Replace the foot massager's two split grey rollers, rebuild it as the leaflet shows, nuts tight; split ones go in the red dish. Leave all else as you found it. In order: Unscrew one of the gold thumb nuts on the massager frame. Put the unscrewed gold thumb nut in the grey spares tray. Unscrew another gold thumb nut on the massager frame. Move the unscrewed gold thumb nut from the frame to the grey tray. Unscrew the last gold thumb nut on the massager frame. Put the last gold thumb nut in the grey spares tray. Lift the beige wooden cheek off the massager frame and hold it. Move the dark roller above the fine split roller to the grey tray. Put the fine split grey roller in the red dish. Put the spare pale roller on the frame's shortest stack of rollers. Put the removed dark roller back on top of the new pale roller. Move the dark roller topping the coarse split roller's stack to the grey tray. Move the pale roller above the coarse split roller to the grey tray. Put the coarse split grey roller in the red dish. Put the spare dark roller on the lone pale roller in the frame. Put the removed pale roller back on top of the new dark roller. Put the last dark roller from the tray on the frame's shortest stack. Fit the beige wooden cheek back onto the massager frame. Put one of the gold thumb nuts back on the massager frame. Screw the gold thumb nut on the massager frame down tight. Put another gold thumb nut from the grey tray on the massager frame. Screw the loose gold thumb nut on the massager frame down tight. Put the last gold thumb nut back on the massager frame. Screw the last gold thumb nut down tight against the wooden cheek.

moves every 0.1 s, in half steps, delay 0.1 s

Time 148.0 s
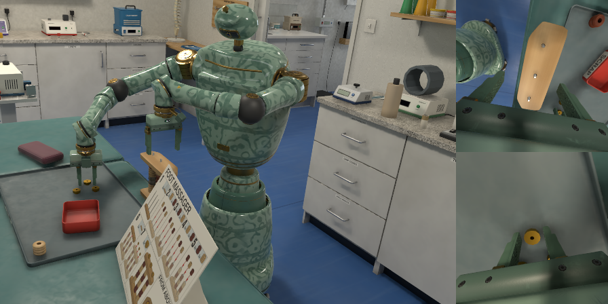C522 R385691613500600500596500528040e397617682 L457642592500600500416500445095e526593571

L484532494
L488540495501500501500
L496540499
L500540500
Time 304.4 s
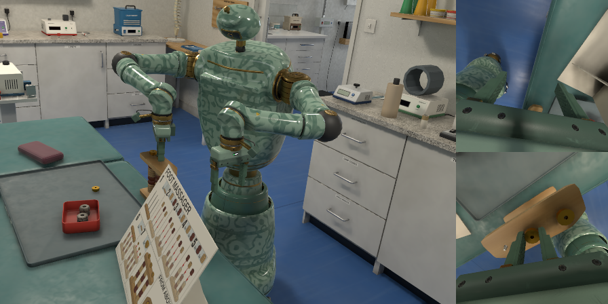C522 R456650592500600501494499600024e412581648 L512645537501600499418500443087e582597555

R503500500497606500500
R504498498500606500500
R504498498499608499500
R503498497497608500500e515460495
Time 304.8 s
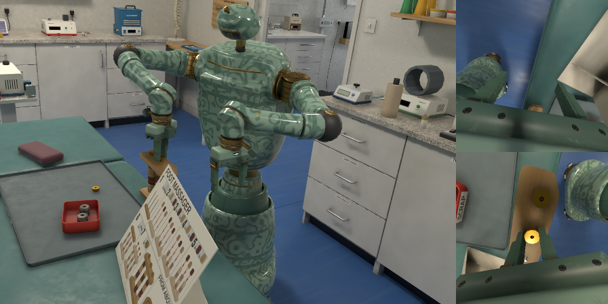C522 R456650592500600500568500573024e414574647 L512645537501600499418500443087e582597555

R500498497499606501500
R500498497497606500500
R501498496497606500500
R501498496497606500500
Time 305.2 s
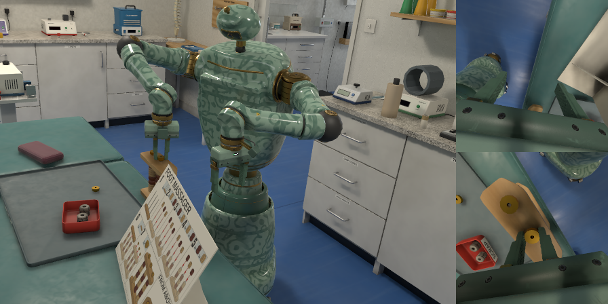C522 R456650592500600501600500502024e418566646 L512645537500600499418500443087e582597555

R501498496499606501500e526462492
R500498497499606501500
R500498497497608500500e511480499
R501498499497606500500e504496498
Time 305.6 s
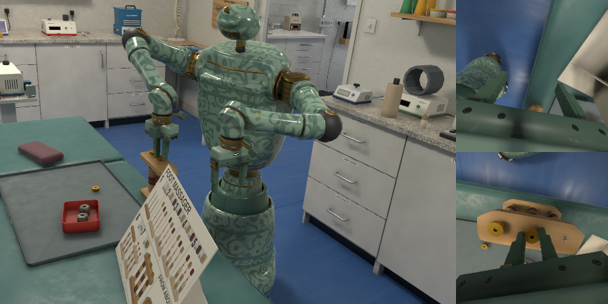C522 R456650592500600501570500429024e422560645 L513645537500600499418500443087e582597555

R501498499497598500500e499504499
R500498497497562500500
R500498497499524499500
hold
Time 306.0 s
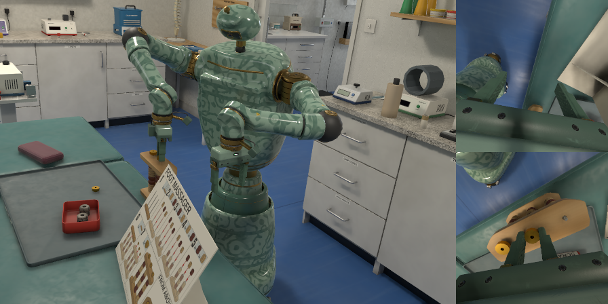C522 R456650592500600501529500404024e422560645 L512645537500600499418500443087e582597555

hold
R501498499499498501511
hold
hold
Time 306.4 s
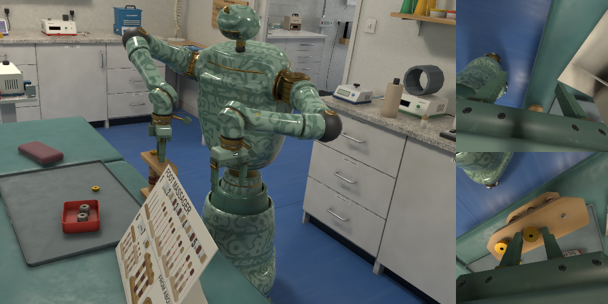C522 R456650592500600500529500404035e423559645 L512645537500600499418500443087e582597555

hold
R501500501499492499500
R501500501500454500500
R500500503500414500500
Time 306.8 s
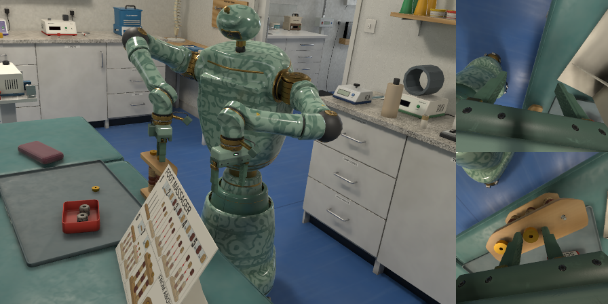C522 R456650592500600500543500410035e421561646 L512645537500600499418500443087e582597555

R499500501503398500500
R499500501501394501500
R501500501500392500500
R501498501500392500500
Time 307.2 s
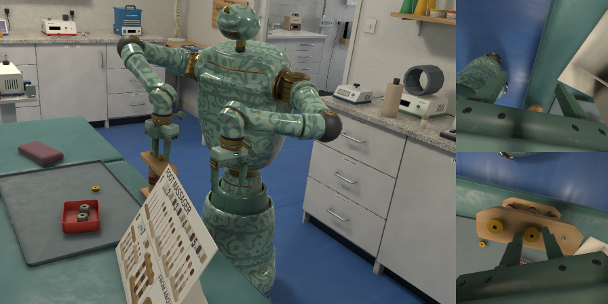C522 R456650592500600500594500467035e416569647 L512645537500600499418500443087e582597555

R500500500501394501500
R500500500501396501500
R500500500500394500500
R500500503500392500500
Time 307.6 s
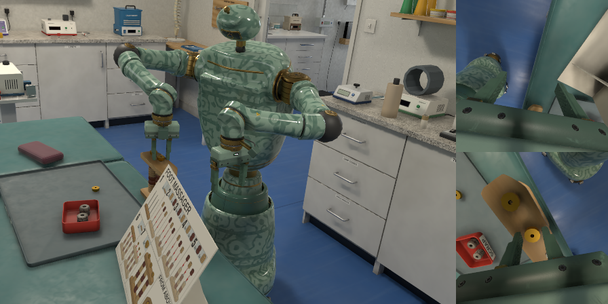C522 R456650591500600500589500545035e413577648 L512645537500600499418500443087e582597555

R500500503501394501500
R500500500501394501500
R500500500503392500500
R501500501501394499500
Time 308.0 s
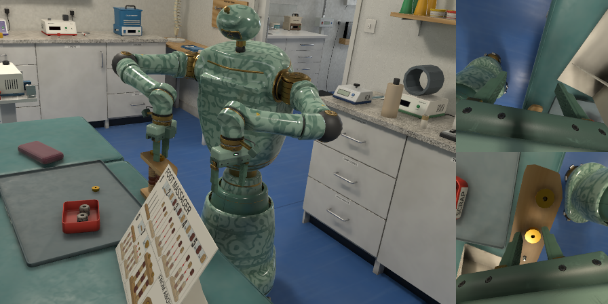C522 R456650592500600501529499596035e412585648 L512645537500600499418500443087e582597555

R501500501500394500500
R500500503500392500500
R499500501500394500500
R500500500500394500500
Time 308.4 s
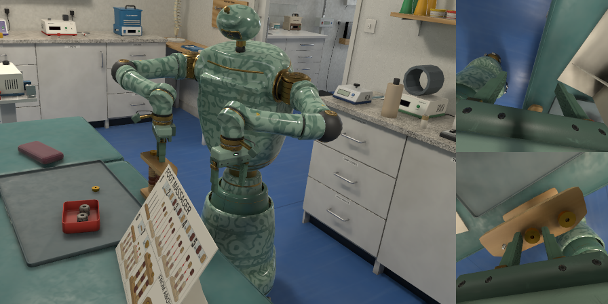C522 R456650592500600500451500587035e411592649 L512645537500600499418500443087e582597555

R501500501500394500500
R501500501500394500500
R501500501501394501500
R501498501501392501500
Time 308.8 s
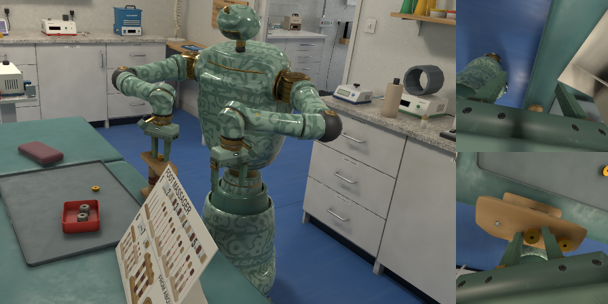C522 R456650592500600500403500525035e412599649 L512645537500600499418500443087e582597555

R500498500500394500500
R501500501500394500500
R501500501501394499500
R501500501501400499500
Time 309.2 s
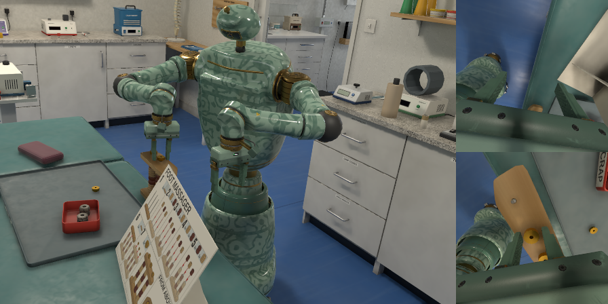C522 R456650592500600500415500448035e413605649 L512645537500600499418500443087e582597555

R500500500500438500500
hold
hold
R500500503500500500486
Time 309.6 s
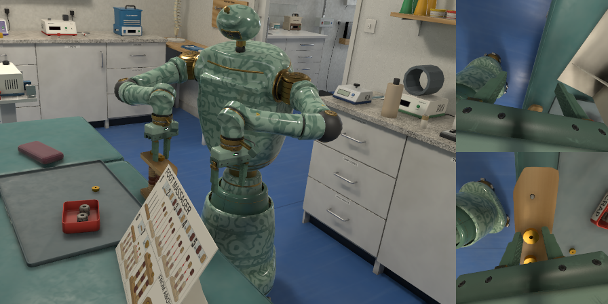C522 R456650591500600500432500427035e414607649 L512645537500600499418500443087e582597555

hold
hold
hold
R499498501500508500494
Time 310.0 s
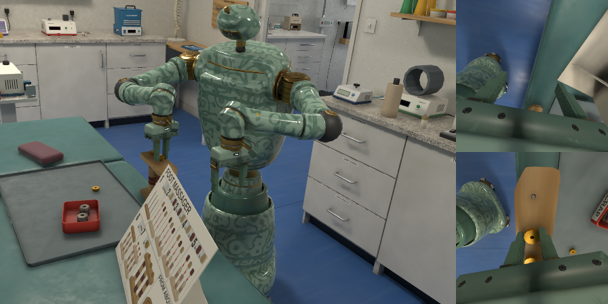C522 R456650592500600500432500426026e414608649 L512645537500600499418500443087e582597555

R500498500500546500500
R500498500499584501500
R499498501499604501500e494474500
R499498501499606501500
